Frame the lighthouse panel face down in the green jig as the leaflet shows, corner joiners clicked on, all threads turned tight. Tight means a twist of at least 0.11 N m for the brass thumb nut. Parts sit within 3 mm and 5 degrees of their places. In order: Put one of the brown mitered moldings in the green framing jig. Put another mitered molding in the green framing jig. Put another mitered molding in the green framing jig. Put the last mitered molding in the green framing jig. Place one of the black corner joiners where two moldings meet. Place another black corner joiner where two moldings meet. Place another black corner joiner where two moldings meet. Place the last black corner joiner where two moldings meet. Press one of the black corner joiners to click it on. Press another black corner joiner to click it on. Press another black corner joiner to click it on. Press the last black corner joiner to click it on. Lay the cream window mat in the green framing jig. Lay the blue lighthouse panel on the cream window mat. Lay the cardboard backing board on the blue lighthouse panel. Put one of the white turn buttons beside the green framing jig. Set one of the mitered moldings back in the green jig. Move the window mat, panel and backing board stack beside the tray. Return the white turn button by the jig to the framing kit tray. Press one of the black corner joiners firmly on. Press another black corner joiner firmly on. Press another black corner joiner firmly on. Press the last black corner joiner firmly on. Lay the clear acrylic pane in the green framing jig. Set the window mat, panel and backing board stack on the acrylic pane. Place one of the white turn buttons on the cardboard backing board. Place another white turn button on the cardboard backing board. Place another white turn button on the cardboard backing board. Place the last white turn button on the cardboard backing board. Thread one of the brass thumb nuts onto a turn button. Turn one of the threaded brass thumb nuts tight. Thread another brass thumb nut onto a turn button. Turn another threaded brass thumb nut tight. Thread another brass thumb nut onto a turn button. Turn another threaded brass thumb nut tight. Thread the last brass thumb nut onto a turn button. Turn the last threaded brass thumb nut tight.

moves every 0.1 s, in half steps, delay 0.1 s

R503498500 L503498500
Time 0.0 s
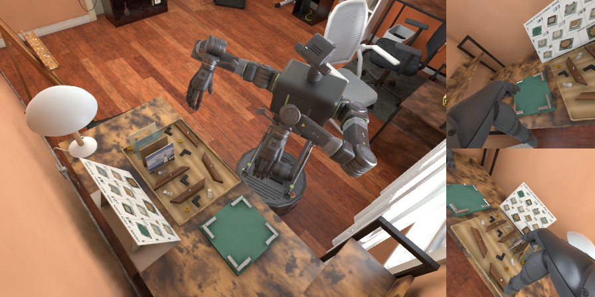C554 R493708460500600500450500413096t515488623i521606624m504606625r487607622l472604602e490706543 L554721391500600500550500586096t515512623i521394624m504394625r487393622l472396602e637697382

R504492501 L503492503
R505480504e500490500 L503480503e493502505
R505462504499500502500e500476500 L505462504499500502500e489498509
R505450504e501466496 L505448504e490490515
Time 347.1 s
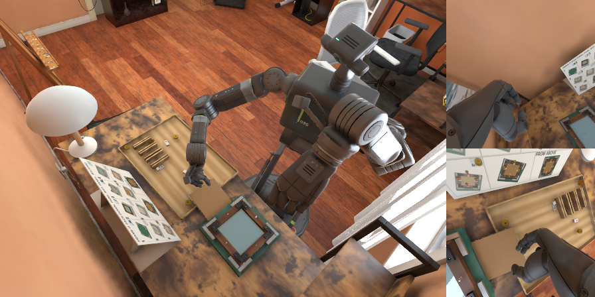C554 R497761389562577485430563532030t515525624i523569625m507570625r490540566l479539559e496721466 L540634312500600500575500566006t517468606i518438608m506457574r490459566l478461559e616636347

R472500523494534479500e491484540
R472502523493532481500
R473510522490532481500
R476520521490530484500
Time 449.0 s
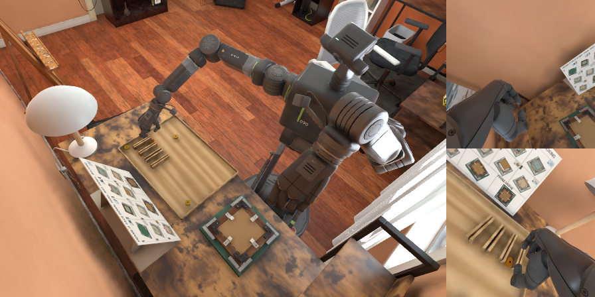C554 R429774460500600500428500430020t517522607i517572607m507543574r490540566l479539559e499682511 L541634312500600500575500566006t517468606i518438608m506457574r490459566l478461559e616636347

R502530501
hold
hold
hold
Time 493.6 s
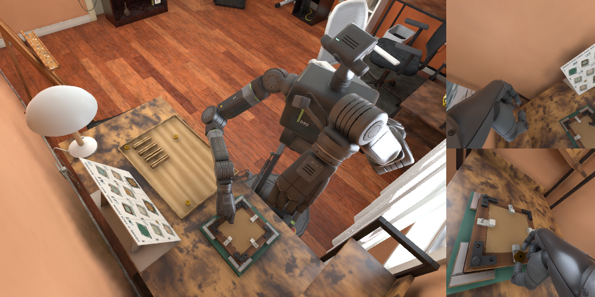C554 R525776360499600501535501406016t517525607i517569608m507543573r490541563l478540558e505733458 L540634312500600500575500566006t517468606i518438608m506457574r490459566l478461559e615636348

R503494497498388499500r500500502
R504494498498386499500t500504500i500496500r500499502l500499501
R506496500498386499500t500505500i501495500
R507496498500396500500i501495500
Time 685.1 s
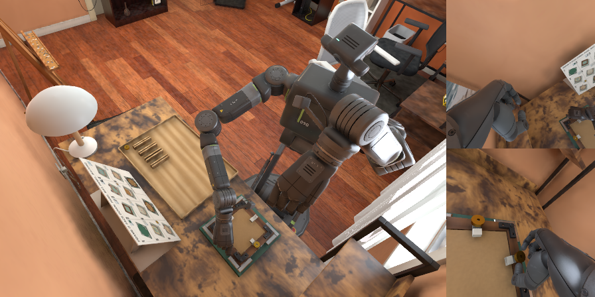C554 R523777330500600500506500400018t516524607i518570608m507544566r490542559l478540553e500710428 L541634312500600500575500566006t517468606i518438608m506457574r490459566l478461559e615636347

R502496501m500500505r500499505l500500502
R504490501t501500500m500499504r500500504l500500502
R504488501500486500500e497484495
R504492501500460500500r500500502e496478489
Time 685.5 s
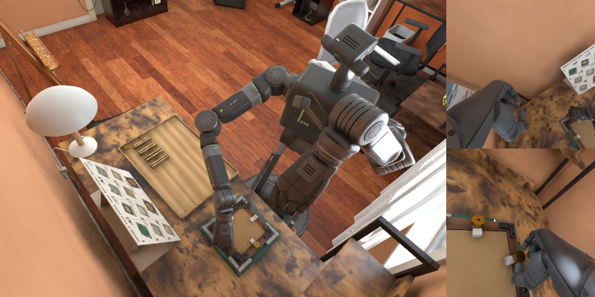C554 R523776330500600500507500400017t517524607i517570608m507543573r490540565l478540558e500709427 L540634312500600500575500566006t517468606i518438608m506457574r490459566l478461559e615636347

R500496500500440500500r500500501l501500501
R501498498499432502500
R500496497499428502500
R504498498500426500500
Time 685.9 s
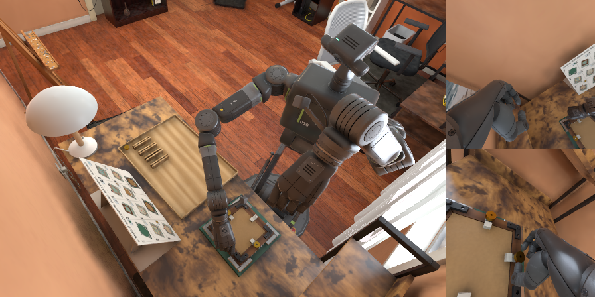C554 R523776330499600500545501411017t517524607i517570608m507543574r490540566l479540559e502708424 L540634312500600500575500566006t517468606i518438608m506457574r490459566l478461559e615636347

R506498500500416500500l500499501
R506498500500414500500
R506498500497440500500
R504496501499474502500
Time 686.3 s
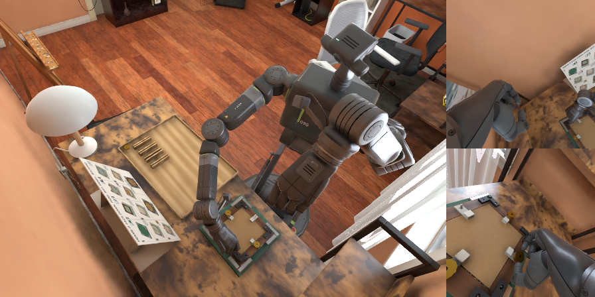C554 R523776330500600501582500442017t517524607i517570608m507543574r490540566l479539560e509710415 L540634312500600500575500566006t517468606i518438608m506457574r490459566l478461559e615636347

hold
hold
R500498503500500500500
hold
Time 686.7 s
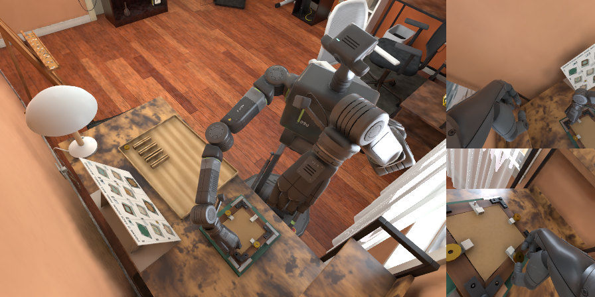C554 R523776330500600500588500452017t517524607i517570608m507543574r490540566l479539560e512710412 L541634312500600500575500566006t517468606i518438608m506457574r490459566l478461559e616636347

hold
R502504501
R502510501t500503500i500497500
Rt501505500i501495500
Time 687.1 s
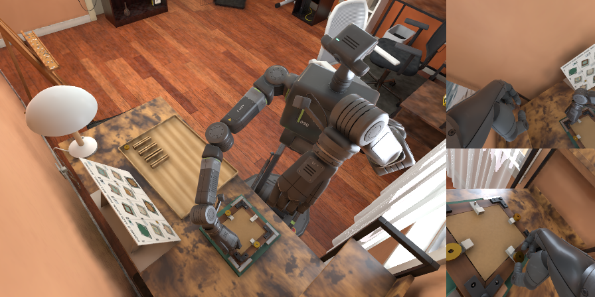C554 R523777330500600500588500452017t517524607i517570608m507543574r490540566l479539560e513710412 L541634312500600500575500566006t517468606i518438608m506457574r490459566l478461559e615636347

Ri501495500
Rt500499500i501495500
Rt499497500i500495500
Rt500502498i500497498l500500499
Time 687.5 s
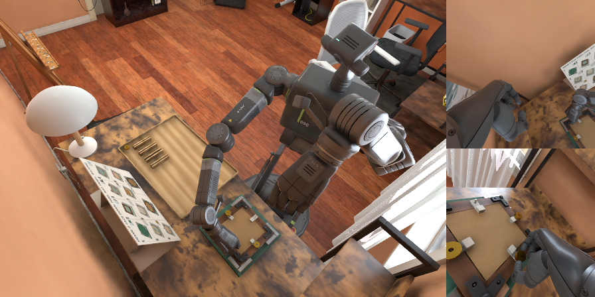C554 R523778330500600500588500452012t517527607i518564608m507543574r490540566l479539560e513710411 L541634312500600500575500566006t517468606i518438608m506457574r490459566l478461559e615636347

Rt501510496i502491495m500500498r500500497l500501498
Rt502517493i503486491m500500497l501500497
Rt502517493i503484491m500500497r500500497l501501497
Rt502519492i503482490m500500497r500500497
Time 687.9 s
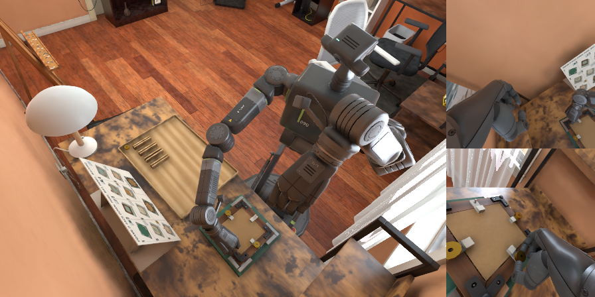C554 R523778330500600500588500452010t517528606i518563607m507543572r490540564l479539558e513710411 L541634312500600500575500566006t517468606i518438608m506457574r490459566l478461559e616636347

Rm500500497r500500497l501501498
Rm500500497r500500497l500500498
R503498503500504500500t501518491m500500497r500500497l500500498
R503498503500526500500
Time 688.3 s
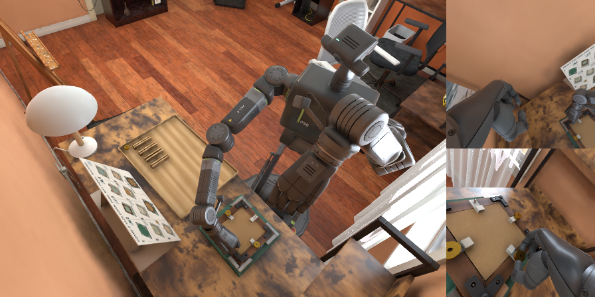C554 R523777329500600500588500452009t519529607i520563608m507543568r490540560l479540554e513710412 L541634312500600500575500566006t517468606i518438608m506457574r490459566l478461559e616636347

R502498504500552500500m500500497r500501498l500501498e458500548
R502498504500566500500
R502498501498566499500
R502498501498544499500t506518490m500501499r500501499l500501499
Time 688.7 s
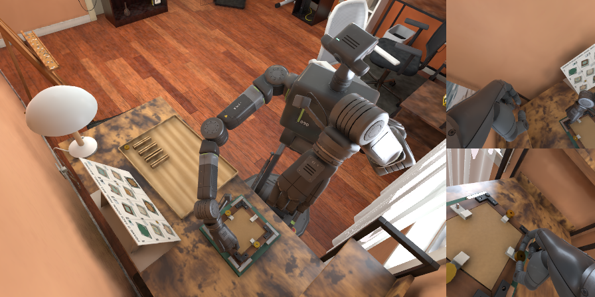C554 R523777330500600500570501429009t514529607i521563609m507543565r490541558l478541552e506710419 L541634312500600500575500566006t517468606i518438608m506457574r490459566l478461559e616636347

hold
hold
Rt509517491m500501499r499501499l500500499
hold
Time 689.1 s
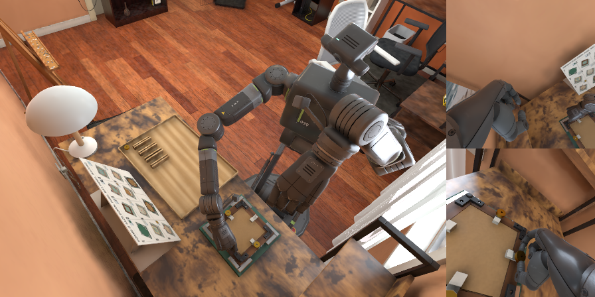C554 R523778330500600500556500417009t512530607i521563609m507544563r490542557l478542551e503709423 L540634312500600500575500566006t517468606i518438608m506457574r490459566l478461559e616636347

R503498500502516501500
R502498501502542501500
R503498503500548500500t509518490r500501499
R503498503498530499500
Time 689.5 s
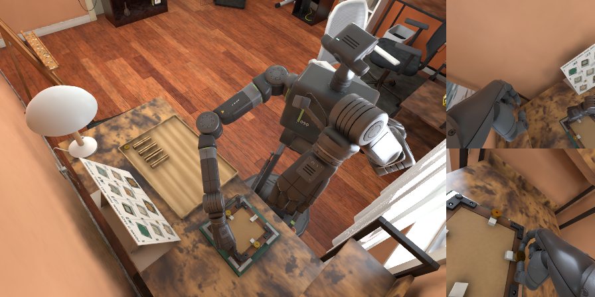C554 R523778330500600500538500408009t513530607i521563609m507545563r490542556l478542551e501708425 L540634312500600500575500566006t517468606i518438608m506457574r490459566l478461559e616636347

hold
Rt510518490
hold
R503498500502506501500
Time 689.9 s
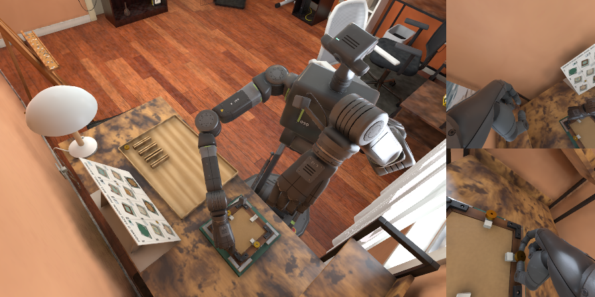C554 R523778330500600500534500406009t514530607i521563609m507545563r490543556l478542551e501707426 L540634312500600500575500566006t517468606i518438608m506457574r490459566l478461559e616636347

R504498501502528501500e500508506
R503498503500548500500e499520513
R503498503500542500500
Rt510518489i500481488
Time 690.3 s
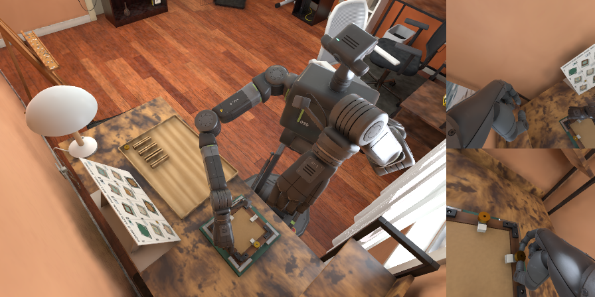C554 R523778330500600500515500401009t514530607i521563609m507545563r490543556l478542551e500709427 L540634312500600500575500566006t517468606i518438608m506457574r490459566l478461559e616636347

hold
hold
Rt507515492i500484491
R503498500500504500500t502506497i500494497
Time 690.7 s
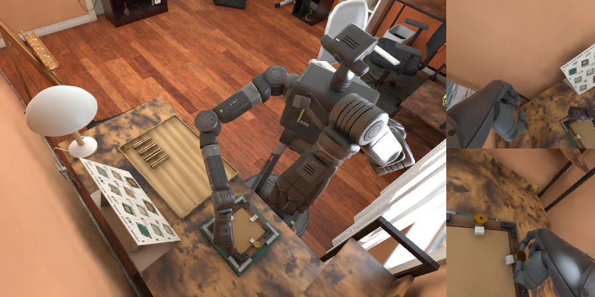C554 R523778330500600500511500401010t516529607i520563609m507545563r490543556l478542551e500710427 L540634312500600500575500566006t517468606i518438608m506457574r490459566l478461559e615636347

Rt499500500i501500500
Rt499499500i502501500
Rt499498500i501502500
Rt499497500i500502500
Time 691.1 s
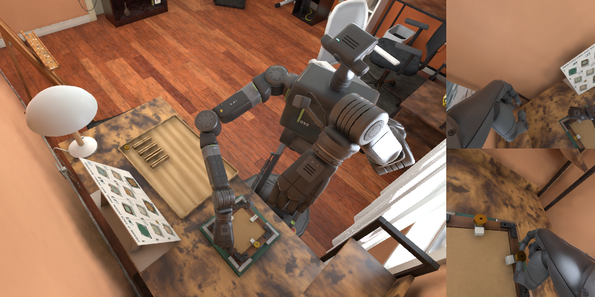C554 R523778330500600500510500400011t514528607i521565609m507545563r490543556l478542551e500710428 L541634312500600500575500566006t517468606i518438608m506457574r490459566l478461559e615636347

Rt499495501i500506500m500500501r500499501l500500501
Rt501494499i498505499m500499505r500498504l500499504
Rt502498499m500499506l501497504
Rt503500499i498501499m500500506r500499506l501499504
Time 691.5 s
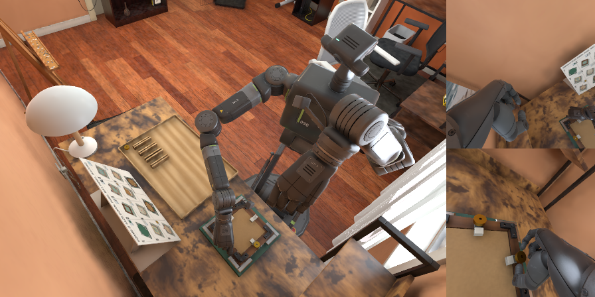C554 R523778330500600500510500400020t515522607i519570608m507544567r490541559l478540554e501710427 L541634312500600500575500566006t517468606i518438608m506457574r490459566l478461559e615636347

Rt502502500i498500500m500500506r500499505
Rr500500504l500500502
Rm500499503r500500502l500500502
Rr500500502
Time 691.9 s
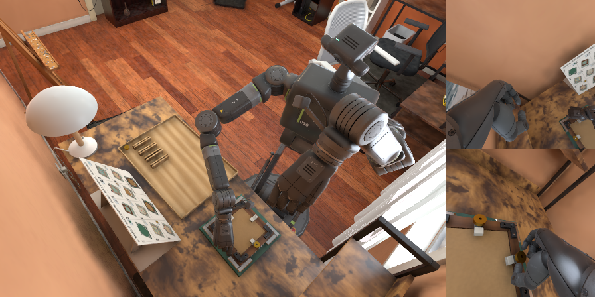C554 R523778330500600500510500400018t517524607i517570608m507543574r490540565l478540558e501710427 L541634312500600500575500566006t517468606i518438608m506457574r490459566l478461559e615636347

Rr500500502l500500502
hold
R500482503l501500501
R499448504
R487428515499506502500t500501500i500499500l501499501
R462436541500518500500
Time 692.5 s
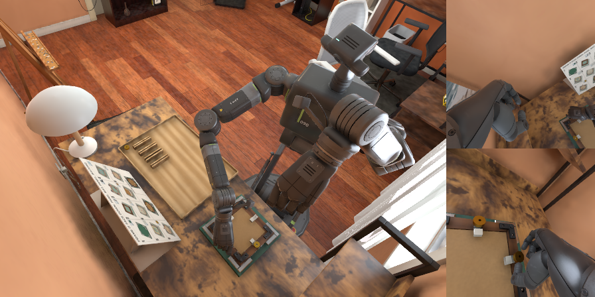C554 R522772330500600500509500400017t517524607i517570608m507543574r490540566l479540559e498707429 L540634312500600500575500566006t517468606i518438608m506457574r490459566l478461559e615636347

R436462564500530500500
R423482576500536500500
R419494581500538500500e472488581
R419498581500538500500e476486580
